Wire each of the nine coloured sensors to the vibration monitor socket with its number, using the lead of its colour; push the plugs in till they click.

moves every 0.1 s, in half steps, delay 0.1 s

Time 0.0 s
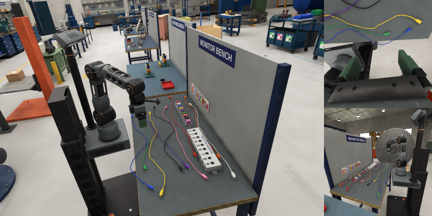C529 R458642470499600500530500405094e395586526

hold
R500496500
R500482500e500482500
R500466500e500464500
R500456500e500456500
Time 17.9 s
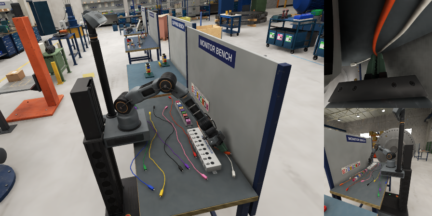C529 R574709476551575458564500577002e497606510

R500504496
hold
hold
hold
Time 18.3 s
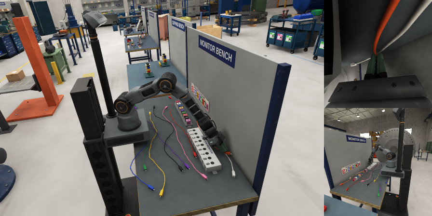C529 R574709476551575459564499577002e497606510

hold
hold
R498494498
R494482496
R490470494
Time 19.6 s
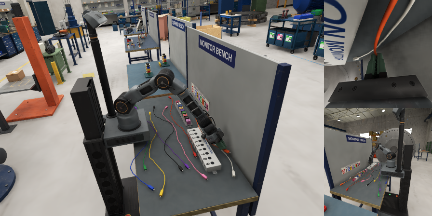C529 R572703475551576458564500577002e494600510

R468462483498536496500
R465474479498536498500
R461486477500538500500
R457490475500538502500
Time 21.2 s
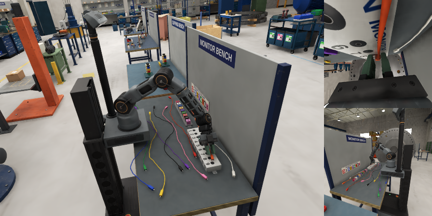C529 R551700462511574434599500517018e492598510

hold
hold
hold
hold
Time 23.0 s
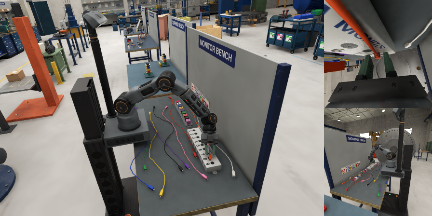C529 R549700460489571431599500484028e496604510

R496504490498504500500
hold
hold
hold
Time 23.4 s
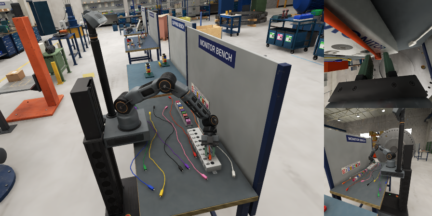C529 R548700458487571430598500481028e496606509

R500500500500500500472
hold
hold
hold
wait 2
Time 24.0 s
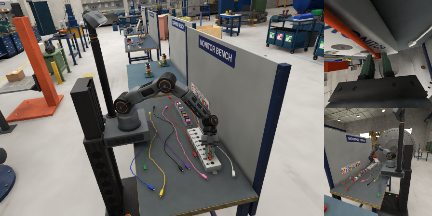C529 R548700458487571430598500481021e496606509

hold
hold
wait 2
R500492500504504488500
R500484498509506474500
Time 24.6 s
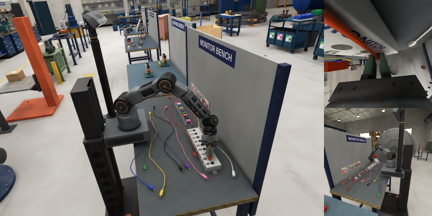C529 R548700458487571430598500481012e496606509

R498484496511508466500
R498490498513510466500
R500494500513510466500
R500494500513510466500
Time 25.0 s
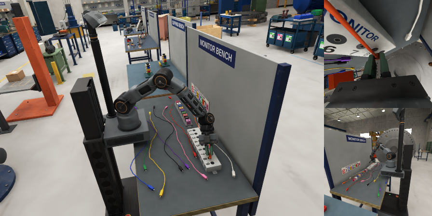C529 R548698458501578438593477473012e492598507

R498494498515512468500
R498494498517512468500
R500496500519512469500
R498496498519512469500
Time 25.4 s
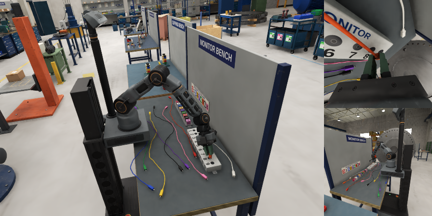C529 R548696457516583446582459461012e487593505

R498496498519512471500
R498498498521512473500
R498498498523514473500
R498498496523514475500
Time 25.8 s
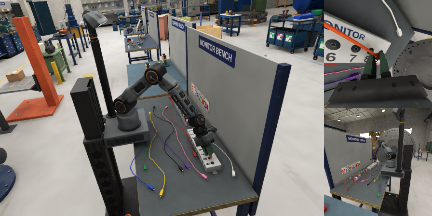C529 R547696457531585457567449447012e482589502

R500498496523514475500
R498498496525514475500
R498498496527512477500
R498498494527512477500
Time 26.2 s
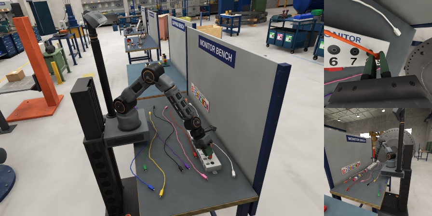C529 R547695456542585467552448433012e479588499

R500498494529514479500
R500496494531512481500
R498496492531512481500
R498496490531512483500
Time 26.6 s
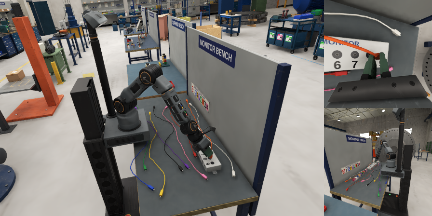C529 R547695455554582482536458416012e476588495

R500496490533512483500
R502494490532510485500
R502492486534510485500
R502492484534508487500
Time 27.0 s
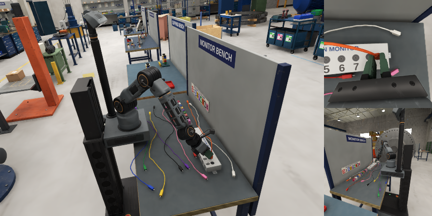C529 R547694453563577497523477406012e474589490

R502492484534508489500
R504492484532506491500
R502494490520502495500
hold
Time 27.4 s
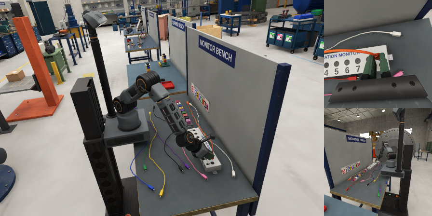C529 R548692449569571511517499402012e473593484

R500500500
hold
hold
hold
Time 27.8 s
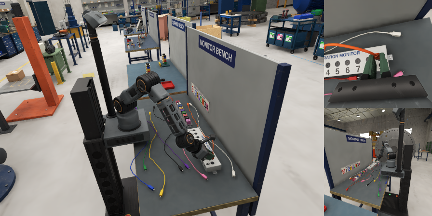C529 R548692449570571512518500402012e473593483

hold
hold
R500514498500500498500
R498526498
R498526498502502498500
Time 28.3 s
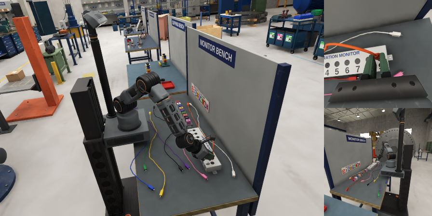C529 R548693449570570512518500402012e473594482

R500518498
R500516500500500500500
R500516500
hold
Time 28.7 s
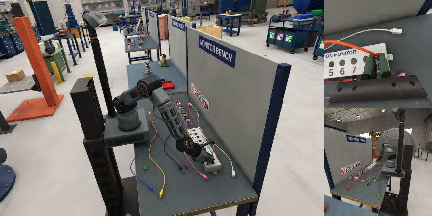C529 R548698449571570512517500401012e475597481

hold
R500518500500500504500
R500526500
R500526500
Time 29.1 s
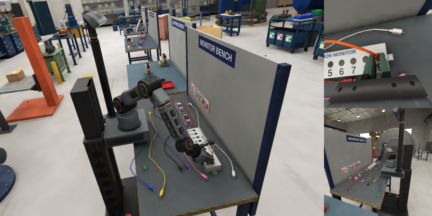C529 R548698449571569513517500402012e475598480

hold
hold
R500528500498502508500
R500532500498502510500
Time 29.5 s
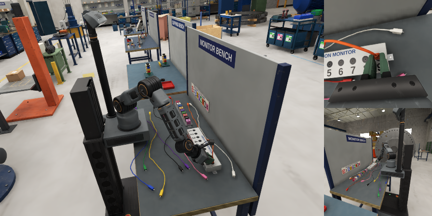C529 R548699449572568513518500402012e475599480

R500536500
R500536500500500510500
hold
hold
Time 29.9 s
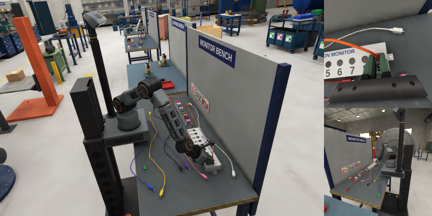C529 R548700449571569513518500402012e476599480

R500516502500502506500
R500500502500502502500
R500496502
hold
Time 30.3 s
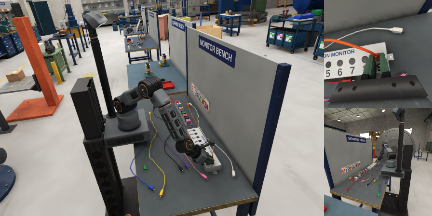C529 R548700449571570512517500401012e475598480

R500496500
R500496502
R500496502500498498511
R500498502
R500502502
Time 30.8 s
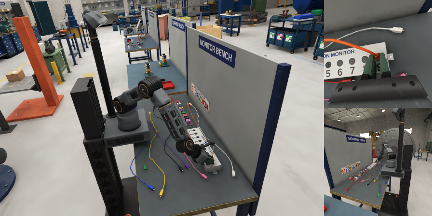C529 R548700449570570512517500401012e475598480

hold
hold
hold
hold
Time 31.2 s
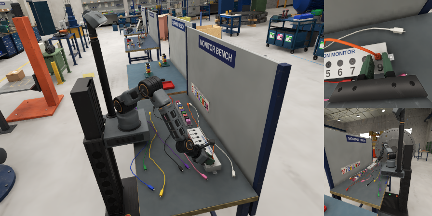C529 R548700449571569512518500402023e475598480

hold
R500500498
hold
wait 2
R492492498
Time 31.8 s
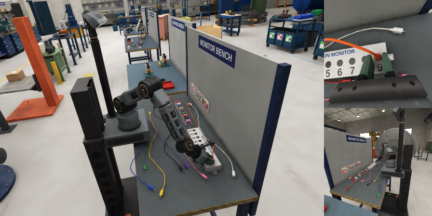C529 R548700449571569513518500402023e475599480

R484482500502504502500
R486468516504514502500
R493456534506524500500
R495448550508530500500
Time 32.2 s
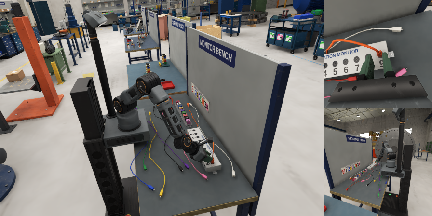C529 R545695451571570509510502401023e473594482

R494448560510534502507
R494450572512536502500
R496456582514534502500
R495462590516532504500
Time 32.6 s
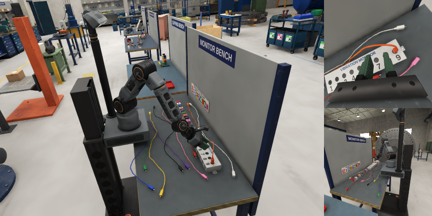C529 R544683465571570495484510402030e469581495

R495468594518530505500
R495476602520528505500
R495482606522526505500
R495490606524524505500
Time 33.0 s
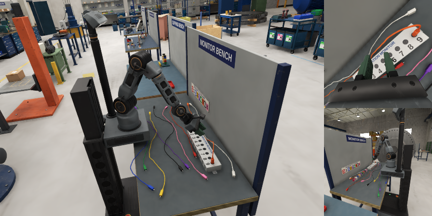C529 R543677487567574490462522410030e463573510

R497494608526520507500
R497500610526518507500
R497504610526518509500
R497508610526516509500
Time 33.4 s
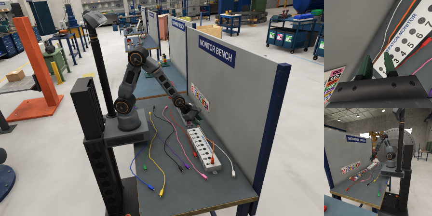C529 R542676510561579494447535423030e460569521

R497512610528514511500
R497514612528514511500
R497516612528516513500
R497518614528516513500
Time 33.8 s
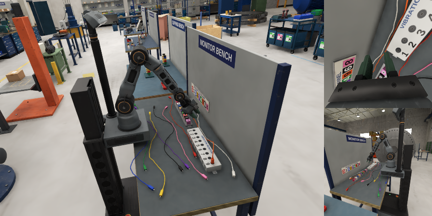C529 R541678534554584504436545438030e461570528

R497520614528516513500
R497522614528516515500
R497522612528516515500
R497522610530516515500
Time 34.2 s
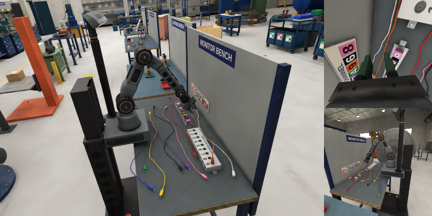C529 R540682555547587513425548454030e465572536

R497522610530516517500
R499522608528516517500
R499524608528518517500
R499526606528520517500
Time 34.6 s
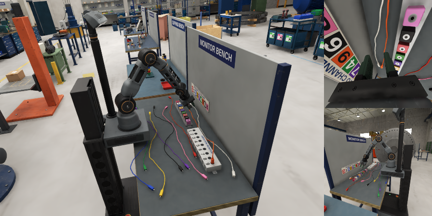C529 R538688582538588528413544477030e470577545

R499526604528520515500
R499526602528520515500
R499526600526520517500
R499526594524520515500
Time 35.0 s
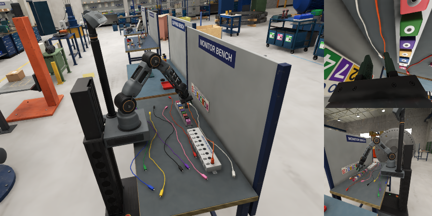C529 R537693603533586539407537497030e475585555

R500524586524518513500
R500520570520516513500
R500516554516514510500
R501508530
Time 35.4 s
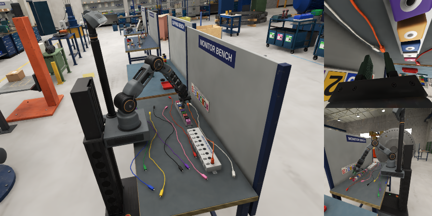C529 R536699622529582549404525515030e478593564

hold
hold
hold
hold
hold
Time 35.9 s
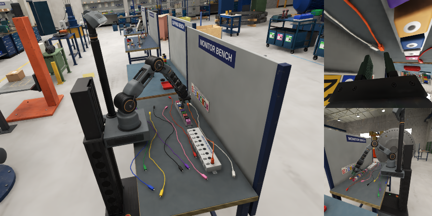C529 R536700626529581551404523519030e478595566

hold
R505516520
R509532538
R507538536
R505532524
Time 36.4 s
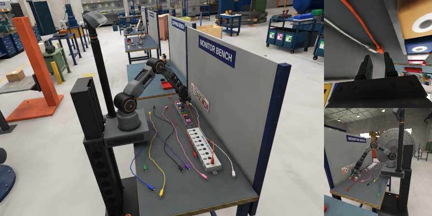C529 R538704631529581551404522519030e479599569

R502522510
R500516504502500502487
R498508502510498510500
R498504500517498521500
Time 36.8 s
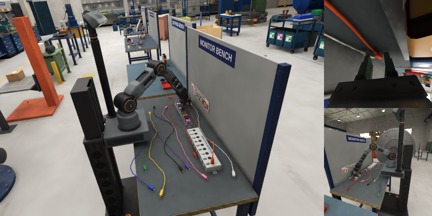C529 R538709633528581552404521519030e481604572

R498504500521498525500
R498506502521498525500
R498502500514500516500
R500500500
